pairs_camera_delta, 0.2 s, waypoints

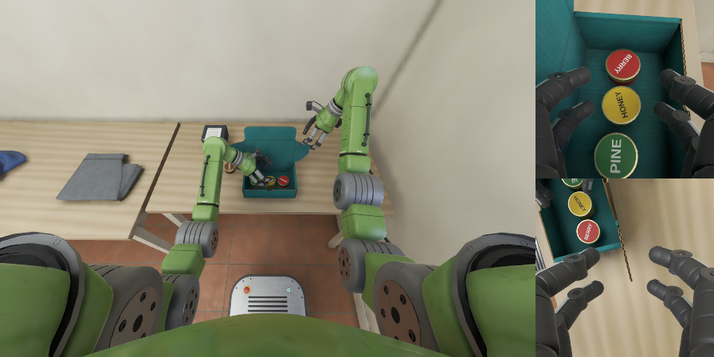R 162 -156 707, -37 44 82, 22 -81 54, 44, tips 18 -30 146, 18 30 146, -18 30 147, -18 -30 146. L 3 -21 778, 74 34 58, 4 83 -55, 62, tips 18 39 147, 18 -39 146, -18 -39 147, -18 39 147. Base. Head 0 56. Camera 730, 0 -56 -83

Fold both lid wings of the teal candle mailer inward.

R: position x=+0 y=+0 z=+0 rotation rx=+0.0 ry=+0.1 rz=+0.0 grip=+1 thumb thumb_x=+0 thumb_y=+0 thumb_z=+0 index index_x=+0 index_y=+0 index_z=+0 middle middle_x=+0 middle_y=+0 middle_z=+0 ring ring_x=+0 ring_y=-1 ring_z=+0 | L: position x=-39 y=-9 z=-30 rotation rx=-0.2 ry=+0.2 rz=+0.1 grip=-1 thumb thumb_x=+0 thumb_y=+0 thumb_z=+1 index index_x=+0 index_y=+1 index_z=+0 middle middle_x=+0 middle_y=-1 middle_z=+0 ring ring_x=+0 ring_y=+0 ring_z=+0
